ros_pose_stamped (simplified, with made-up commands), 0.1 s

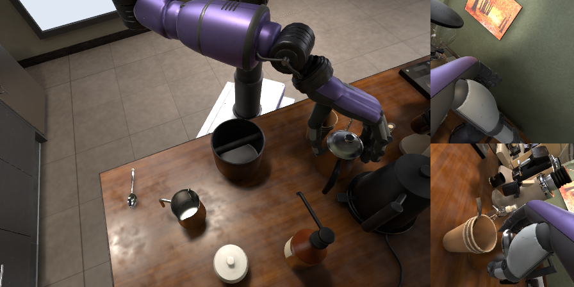R 594 478 86, 36 22 -91, -38 92 7, 90, tips 26 27 217, 37 144 219, 7 143 220, -22 137 213, -48 145 191. L 612 605 516, 92 -10 -37, -5 -99 13, 168, tips 26 19 216, 37 -182 218, 7 -183 219, -22 -184 213, -49 -181 180. Camera 1045 343 721, -45 -28 -85, -41 91 -8
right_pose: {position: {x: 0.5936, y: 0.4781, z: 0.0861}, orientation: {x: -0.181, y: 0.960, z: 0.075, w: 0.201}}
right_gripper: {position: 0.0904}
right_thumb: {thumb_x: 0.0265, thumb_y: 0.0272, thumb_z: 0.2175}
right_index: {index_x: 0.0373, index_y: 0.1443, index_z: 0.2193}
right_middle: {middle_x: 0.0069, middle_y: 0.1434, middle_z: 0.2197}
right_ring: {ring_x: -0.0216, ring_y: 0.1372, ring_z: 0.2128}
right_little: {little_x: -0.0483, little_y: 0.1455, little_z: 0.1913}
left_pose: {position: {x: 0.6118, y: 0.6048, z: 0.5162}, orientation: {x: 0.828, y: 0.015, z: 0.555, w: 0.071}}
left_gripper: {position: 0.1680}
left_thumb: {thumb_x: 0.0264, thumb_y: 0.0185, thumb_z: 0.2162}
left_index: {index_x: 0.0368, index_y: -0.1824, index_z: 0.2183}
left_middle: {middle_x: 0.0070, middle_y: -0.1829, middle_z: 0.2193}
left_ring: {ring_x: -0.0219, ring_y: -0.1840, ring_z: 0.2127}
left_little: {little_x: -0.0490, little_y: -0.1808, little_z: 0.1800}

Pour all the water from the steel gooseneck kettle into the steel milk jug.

right_pose: {position: {x: 0.5938, y: 0.4782, z: 0.0841}, orientation: {x: -0.181, y: 0.960, z: 0.074, w: 0.199}}
right_gripper: {position: 0.0946}
right_thumb: {thumb_x: 0.0275, thumb_y: 0.0242, thumb_z: 0.2175}
right_index: {index_x: 0.0373, index_y: 0.1472, index_z: 0.2193}
right_middle: {middle_x: 0.0069, middle_y: 0.1464, middle_z: 0.2197}
right_ring: {ring_x: -0.0216, ring_y: 0.1402, ring_z: 0.2128}
right_little: {little_x: -0.0483, little_y: 0.1485, little_z: 0.1913}
left_pose: {position: {x: 0.6121, y: 0.6051, z: 0.5160}, orientation: {x: 0.828, y: 0.015, z: 0.556, w: 0.071}}
left_thumb: {thumb_x: 0.0263, thumb_y: 0.0185, thumb_z: 0.2162}
left_little: {little_x: -0.0491, little_y: -0.1807, little_z: 0.1800}
